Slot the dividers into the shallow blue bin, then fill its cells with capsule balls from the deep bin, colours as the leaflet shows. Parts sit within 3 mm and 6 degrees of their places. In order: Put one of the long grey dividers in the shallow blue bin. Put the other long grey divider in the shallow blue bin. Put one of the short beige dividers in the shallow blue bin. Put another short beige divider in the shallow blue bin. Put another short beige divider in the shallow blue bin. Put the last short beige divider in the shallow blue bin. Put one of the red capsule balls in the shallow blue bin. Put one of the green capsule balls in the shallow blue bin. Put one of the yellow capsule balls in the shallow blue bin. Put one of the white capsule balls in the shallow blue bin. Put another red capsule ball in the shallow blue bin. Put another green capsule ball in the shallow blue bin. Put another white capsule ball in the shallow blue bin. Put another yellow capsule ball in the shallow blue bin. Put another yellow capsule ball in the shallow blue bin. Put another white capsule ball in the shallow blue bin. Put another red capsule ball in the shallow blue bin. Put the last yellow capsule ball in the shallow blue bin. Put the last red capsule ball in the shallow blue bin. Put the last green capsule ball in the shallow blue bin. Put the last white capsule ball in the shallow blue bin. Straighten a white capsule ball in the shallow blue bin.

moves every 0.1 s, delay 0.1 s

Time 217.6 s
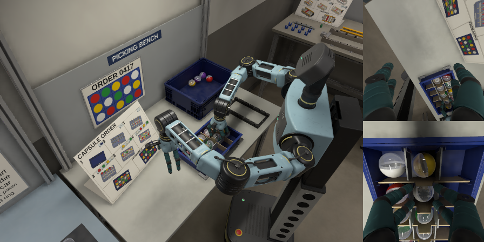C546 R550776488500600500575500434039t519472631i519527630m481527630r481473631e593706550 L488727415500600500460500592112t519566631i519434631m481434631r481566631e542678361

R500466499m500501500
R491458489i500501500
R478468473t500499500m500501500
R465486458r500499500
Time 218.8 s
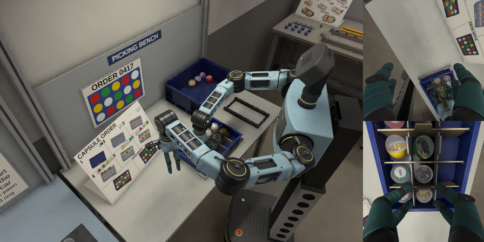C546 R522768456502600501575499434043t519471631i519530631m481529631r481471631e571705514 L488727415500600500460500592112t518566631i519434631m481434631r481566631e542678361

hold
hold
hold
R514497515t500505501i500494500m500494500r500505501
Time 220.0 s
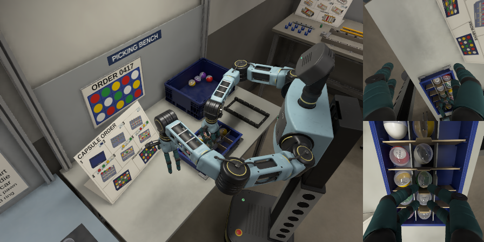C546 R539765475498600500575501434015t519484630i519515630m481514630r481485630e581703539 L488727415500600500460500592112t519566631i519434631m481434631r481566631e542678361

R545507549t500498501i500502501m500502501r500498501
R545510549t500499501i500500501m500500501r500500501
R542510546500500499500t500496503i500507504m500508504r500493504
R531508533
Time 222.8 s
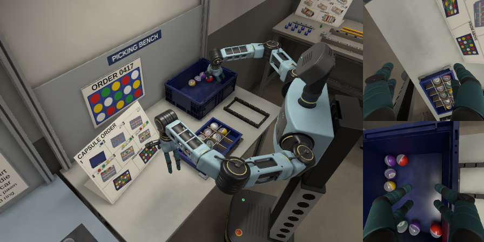C546 R551748580508593536576518437043t519470631i519529631m481529631r481471631e623693567 L488727415500600500460500592112t518566631i519434631m481434631r481566631e542677361

R495539560511499499500
R495539560511499499500
R495539560510499499500
R496532550509499500500
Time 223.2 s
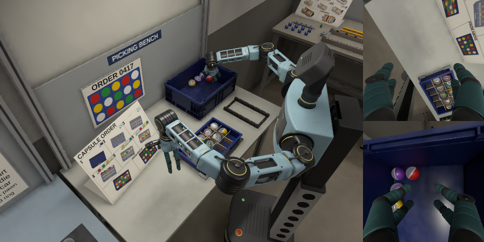C546 R549760600510589545576522439043t519470631i519529631m481529631r481471631e618696566 L488727415500600500460500592112t518566631i519434631m481434631r481566631e542678361

R498520532
hold
hold
R501500500
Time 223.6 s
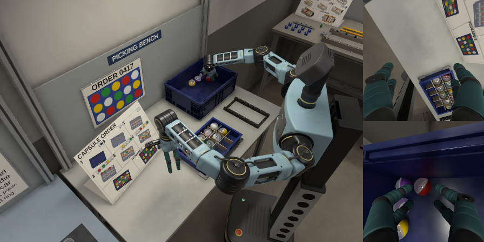C546 R548768613511585551577526441043t519470631i519529631m481529631r481471631e613699564 L488727415500600500460500592112t518566631i519434631m481434631r481566631e542678361

R501500499501500500500
hold
hold
hold
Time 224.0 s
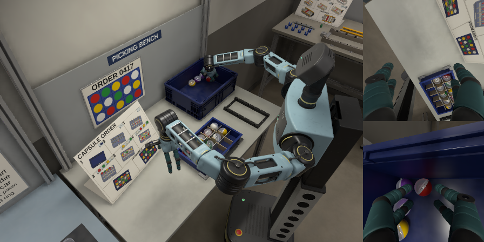C546 R548769613510585552577527442043t519470631i519529631m481529631r481471631e613699564 L488727415500600500460500592112t519566631i519434631m481434631r481566631e542678361

hold
hold
R501498498
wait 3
R502510506
R503520512
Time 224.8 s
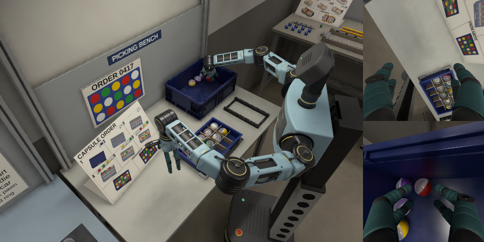C546 R548769613510585552577527441043t519470631i519529631m481529631r481471631e613699564 L488727415500600500460500592112t518566631i519434631m481434631r481566631e542678361

R504526515
R503523513
R502514508
hold
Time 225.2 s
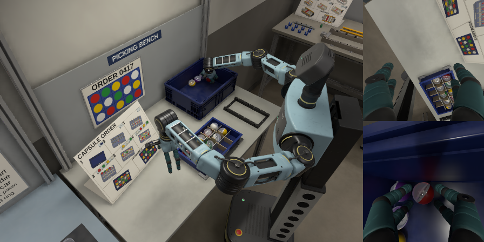C546 R548776618511585552577526441043t519470631i519529631m481529631r481471631e610702562 L488727415500600500460500592112t518566631i519434631m481434631r481566631e542678361

R502501501
hold
hold
hold
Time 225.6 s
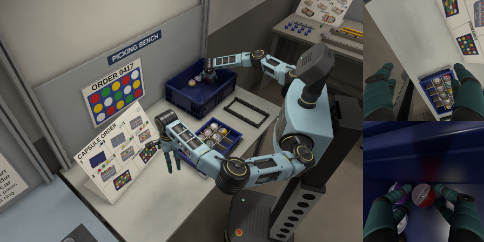C546 R549777618511585552577527441043t519470631i519529631m481529631r481471631e609703562 L488727415500600500460500592112t518566631i519434631m481434631r481566631e542678361

Rt500511500i500489500m500489500r500511500
Rt500503499i500495499m500495499r500505499
Rt500504500i500496500m500496500r500504500
Rt500502499i500497499m500497499r500503499
Rt500507499i500492498m500492498r500509498
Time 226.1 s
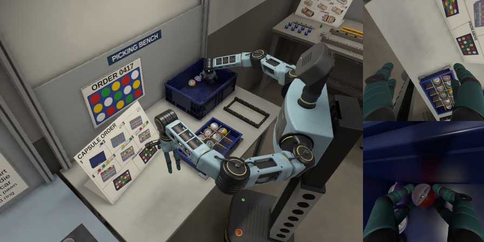C546 R549777618511585552577527442033t519475631i519525631m481525631r481475631e609704562 L488727415500600500460500592112t519566631i519434631m481434631r481566631e542678361

Rt500509498i500487496m500486496r500514496
R500488495t500509498i500485496m500485496r500514496
R499467488
R498453475498497500500
R498451459497492498500i500487496m500487496
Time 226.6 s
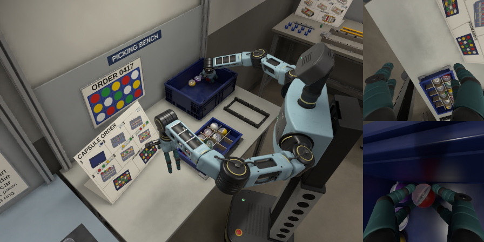C546 R548774617510585552577527442029t519477631i519523631m481523631r481477631e611702562 L488727415500600500460500592112t519566631i519434631m481434631r481566631e542678361

R499457446495487497500
R499462439494484496500
R499465436494483495500
R499466435493482495500
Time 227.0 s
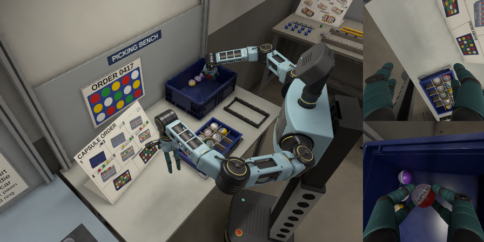C546 R547760603506586550583523450029t519477631i519523631m481523631r481477631e619696566 L488727415500600500460500592112t518566631i519434631m481434631r481566631e542678361

R499466435493482495500e504488502
R499467434493482495500e500488500
R499467434493482495500e495488498
R498469434493482495500
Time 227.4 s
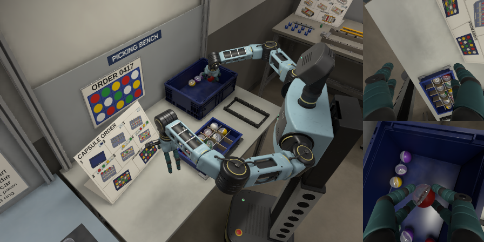C546 R546749582501589545593516466029t519477631i519523631m481523631r481477631e622692567 L488727415500600500460500592112t519566631i519434631m481434631r481566631e542677361

R498472433493482495500
R498477431493482495500
R498483429493481495500
R499490428493481495500
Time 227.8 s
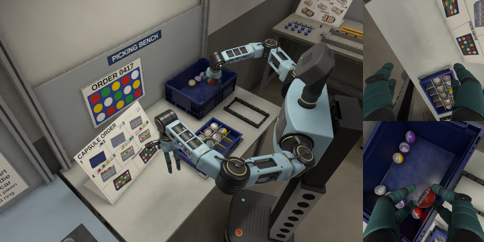C546 R545740561497592538598510485029t519477631i519523631m481523631r481477631e620689566 L488727415500600500460500592112t518566631i519434631m481434631r481566631e542678361

R499494428493480495500
R498497427492480495500e471495489
R498499427492480495500e468494486
R498500427492480495500
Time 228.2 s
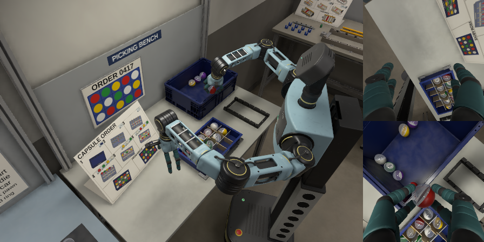C546 R544738538494595531600505505029t519477631i519523631m481523631r481477631e612688563 L488727415500600500460500592112t519566631i519434631m481434631r481566631e542678361

R498504427493480495500
R498509428493481495500
R499516429493481496500
R499522431492482496500
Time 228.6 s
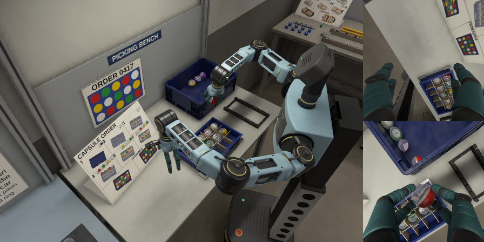C546 R543739515493597523596500527029t519477631i519523631m481523631r481477631e600687557 L488727415500600500460500592112t519566631i519434631m481434631r481566631e542678361

R499527433492482496500
R498530434493482496500
R498532435493482496500
R499533435493482496500
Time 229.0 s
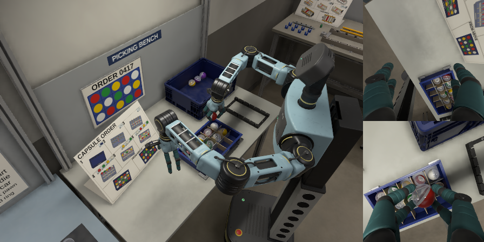C546 R542747493494599514589498545029t519477631i519523631m481523631r481477631e589691549 L488727415500600500460500592112t518566631i519434631m481434631r481566631e542678361

R499534435493482497500
R499534435493482497500
R499534435493483497500
R499533435493483497500
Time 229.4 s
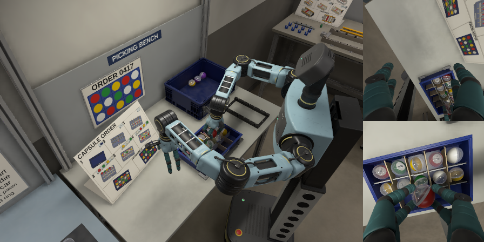C546 R541758473497600507578498562029t519477631i519523631m481523631r481477631e579697536 L488727415500600500460500592112t518566631i519434631m481434631r481566631e542678361

R499527446494486498500
R500517465495490499500
hold
hold
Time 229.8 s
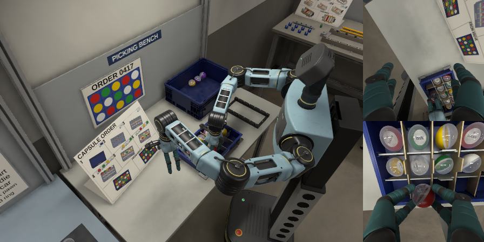C546 R541767455500600501568499574029t519477631i519523631m481523631r481477631e573703523 L487727415500600500460500592112t518566631i519434631m481434631r481566631e542678361

hold
hold
hold
hold
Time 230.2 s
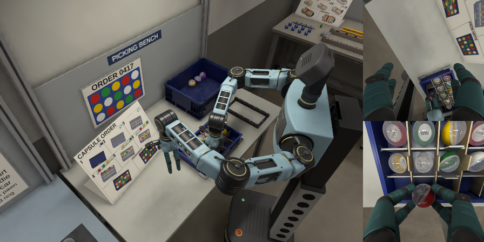C546 R541768453500600500566500575029t519477631i519523631m481523631r481477631e573704523 L488727415500600500460500592112t518566631i519434631m481434631r481566631e542678361

R501500501
R502500502
hold
hold
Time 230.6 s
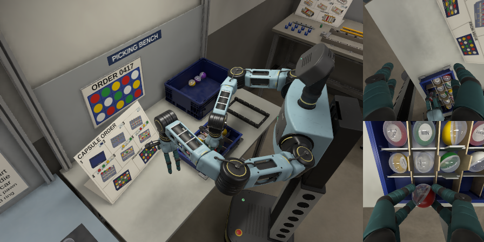C546 R541768453500600499566501575029t519477631i519523631m481523631r481477631e573704523 L488727415500600500460500592112t518566631i519434631m481434631r481566631e542678361

R501500501
hold
hold
R502510500
R502519500501500500500
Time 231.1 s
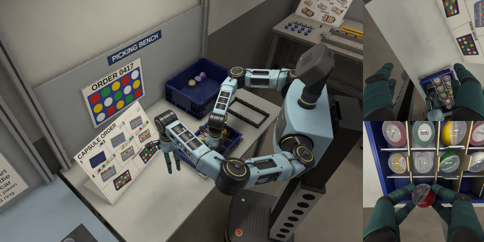C546 R541768454500600499566501575029t519477631i519523631m481523631r481477631e573704523 L488727415500600500460500592112t519566631i519434631m481434631r481566631e542678361

R502523500
R501519501
R502511501
R502505501
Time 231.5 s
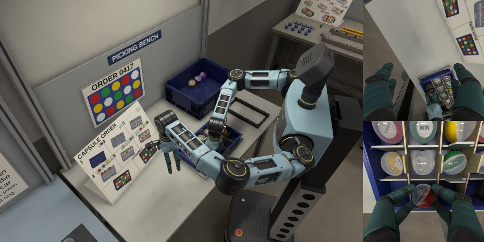C546 R541775454500600500566500575029t519477631i519523631m481523631r481477631e573707522 L488727415500600500460500592112t519566631i519434631m481434631r481566631e542678361

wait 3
Rt500504499i500493498m500493498r500507498
Rt500501500i500501500m500501500r500501500
Rt500498500i500502500m500502500r500498500
Rt500496500i500504500m500504500r500496500
Rt500495500i500504500m500504500r500495500
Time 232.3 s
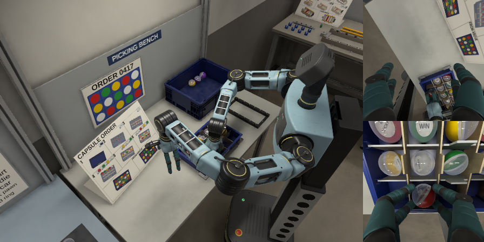C546 R541775454500600500566500575033t519476631i519525631m481525631r481476631e573707522 L488727415500600500460500592112t518566631i519434631m481434631r481566631e542678361

hold
hold
Rt499499500
R501487501t499499500i500501500m500501500r500499500
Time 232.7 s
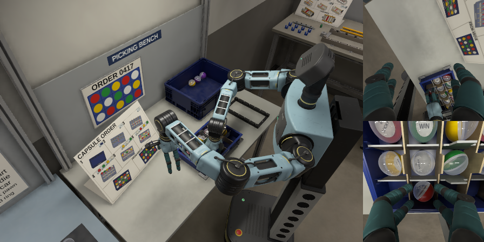C546 R541775454500600500566500575040t519472631i519528631m481528631r481472631e573707522 L488727415500600500460500592112t519566631i519434631m481434631r481566631e542678361

R501465502
R499451514501500500500
R497452534503500501500
R495461553505500501500
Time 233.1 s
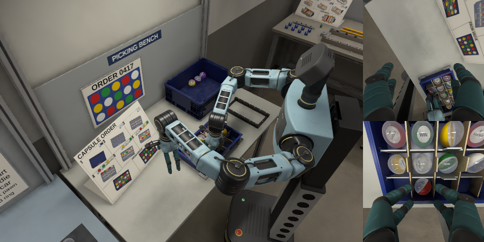C546 R540765455500600501566500575042t518471631i519529631m481529631r481471631e573704523 L488727415500600500460500592112t518566631i519434631m481434631r481566631e542678361

R493468565507500502500
R492471569507500502500
R492473570508500502500e522478537
R493474571508500502500
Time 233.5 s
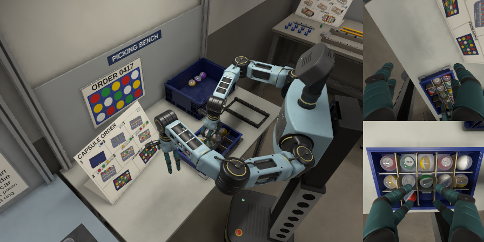C546 R538755475497600507566497575042t518471631i519529631m481529631r481471631e578696535 L488727415500600500460500592112t519566631i519434631m481434631r481566631e542678361

R493474571508501502500
R493476571508501502500
R492479572508501502500
R492485573508500502500
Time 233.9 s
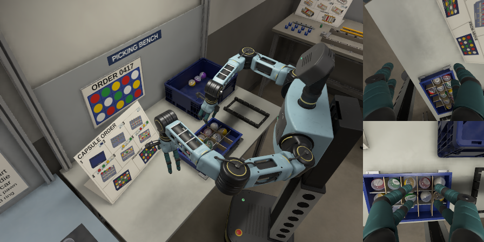C546 R535747498494599515567493574042t518471631i519529631m481529631r481471631e587690547 L488727415500600500460500592112t518566631i519434631m481434631r481566631e542678361

R492490575509500502500
R492495575509500502500
R492498575509500503500
R492500575509500503500
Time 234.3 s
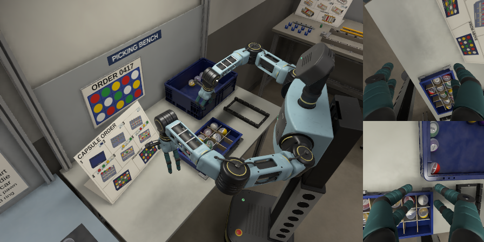C546 R532744521492597523567488574042t518471631i519529631m481529631r481471631e596689555 L488727415500600500460500592112t519566631i519434631m481434631r481566631e542678361

R492502575509500503500
R492506574508500503500
R492512573508500503500
R492519572508500503500e511504506
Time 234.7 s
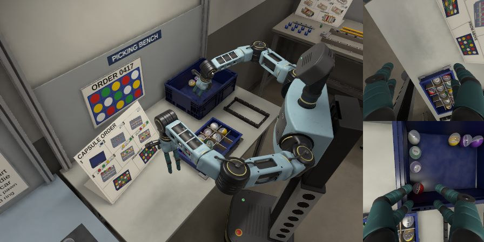C546 R528745545489594531567484572042t518471631i519529631m481529631r481471631e604689560 L488727415500600500460500592112t518566631i519434631m481434631r481566631e542678361

R492525570508500503500
R493529569508500503500
R493531568508500503500
R493532567508500503500
